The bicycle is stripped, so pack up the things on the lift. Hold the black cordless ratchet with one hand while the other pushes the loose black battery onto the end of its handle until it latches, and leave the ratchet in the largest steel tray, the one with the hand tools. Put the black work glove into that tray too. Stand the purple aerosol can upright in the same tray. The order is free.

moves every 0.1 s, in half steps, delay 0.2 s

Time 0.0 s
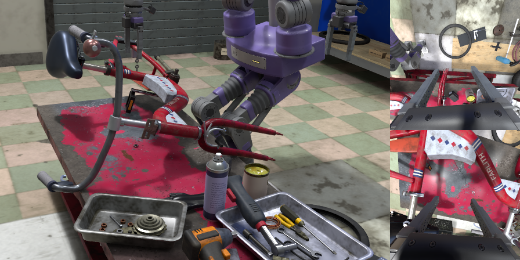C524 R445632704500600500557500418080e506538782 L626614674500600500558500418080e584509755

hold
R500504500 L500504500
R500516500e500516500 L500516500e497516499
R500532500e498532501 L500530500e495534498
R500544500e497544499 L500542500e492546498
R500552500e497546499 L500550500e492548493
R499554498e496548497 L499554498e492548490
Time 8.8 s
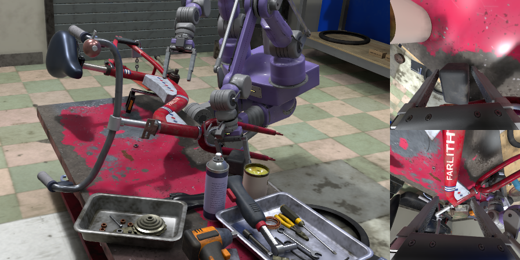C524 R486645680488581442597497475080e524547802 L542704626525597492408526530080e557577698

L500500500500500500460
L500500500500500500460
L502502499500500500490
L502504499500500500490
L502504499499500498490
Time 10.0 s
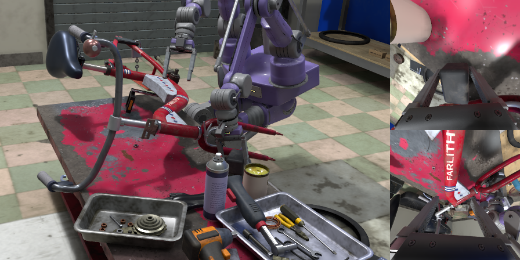C524 R486645680488581442597497475080e524547802 L542703626524597492408525529070e557576698

L505508497501486502510
L505508497500490500500
hold
L503508498498498497500
hold
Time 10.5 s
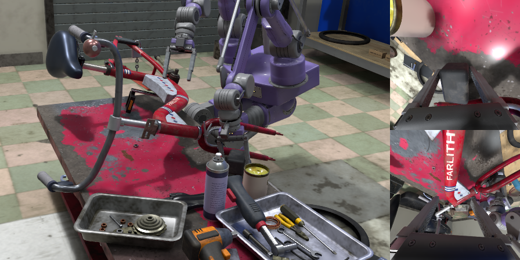C524 R486645680488581442597497475080e524547802 L542704626520598496404521520078e558576698

L500500500501500506500
L497504499504500516500
L496506500504498520500
L496504500505498522500
L496504500504500520500
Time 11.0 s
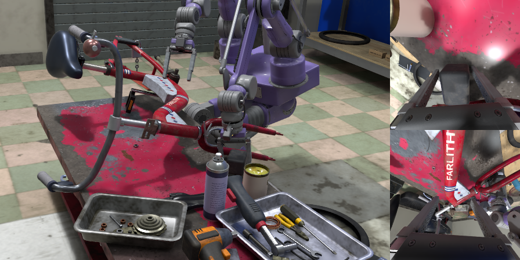C524 R486645680488581442597497475080e524547802 L542705626514599497403514519080e559577697

L496504500503500517500
L498502501
L500500500502500503500
hold
L500500500500500500460
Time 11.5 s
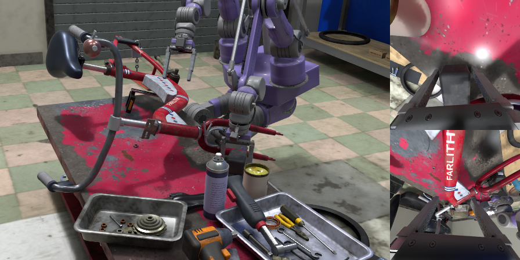C524 R486645680488581442597497475080e524547802 L541706626500600500402500519080e562576696

L500500500500500500460
L500500500500500500460
hold
L500500500500500500460
L500500500500500500490
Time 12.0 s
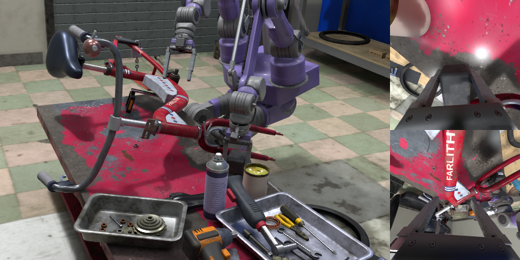C524 R486645680488581442597497475080e524547802 L541706626500600500402500519062e563576695

L500500500500500500490
L500500500500500500490
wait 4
L506474503
L512446509
L514422513
R503498498 L510404510498498501500
R519494489494492506500 L502396508497494502500
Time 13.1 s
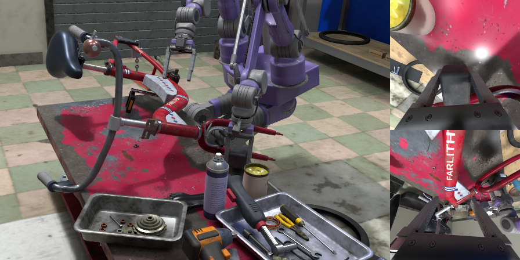C524 R486645680488581442597497475080e524547802 L543698627500600500402500519062e564572698

R538488479488484511500 L492396507497492504500
R554484470484478513500 L484396504496492505500
R560484464483474514500 L479398503494490506500
R561482466483474514500 L473398501492488507500
R561482466483476514500 L469400501493486508500
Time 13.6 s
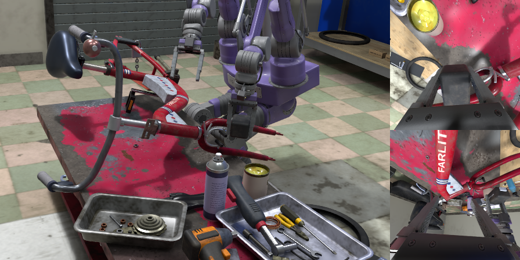C524 R495642675490574434599503488080e525546803 L541670629497600496401497513062e569557713

R563482465481476515500 L463404502492482511500
R562484463481474515500 L455416502491480512500
R559492454483476514500 L446452502490476515500
R552504441484478513500 L444494501489474517500
R535518439490484508500 L450528500491478517500
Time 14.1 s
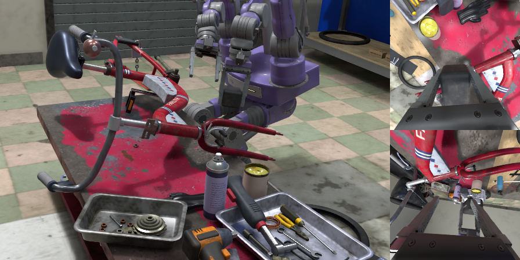C524 R512638665497561421598517510080e526546801 L531646629489599487401489497062e573548727

R518524449495492503500 L460544502493482513500
R506516469 L478532501498490508500
R501506490
L501498502
hold
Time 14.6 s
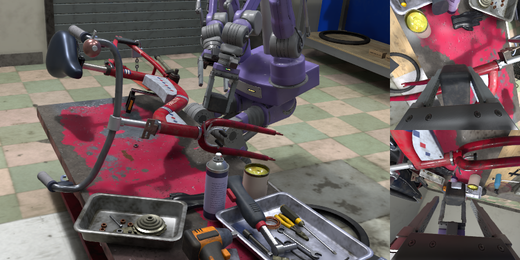C524 R519642652502555417596523518080e525552790 L521652629481596479404477482062e572548728

R500504496
R501518472503502501500
R501536444
R501548428503500501500
R500550427
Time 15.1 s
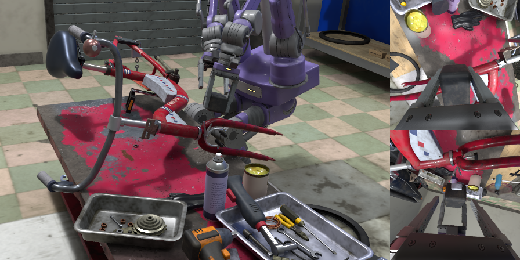C524 R519644649501556417596523517080e525553787 L521652629481596479404477482062e572548728

R501546436
R501540444
R500532454
R498524464
R500514479
